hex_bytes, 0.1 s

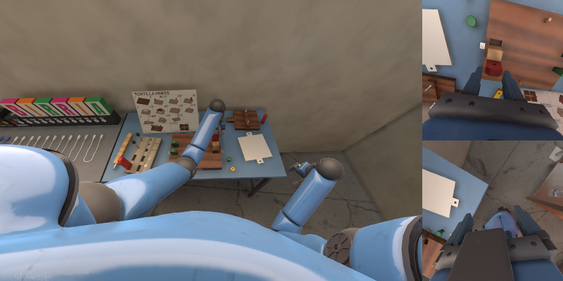R 432 670 218, 15 97 19, 66 5 -75, 94. L 29 696 490, 0 100 1, -100 0 -3, 45. Base. Camera 870, 0 84 54, 100 0 0

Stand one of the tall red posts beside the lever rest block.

800800800800800800000800800800800800800F1C800800800
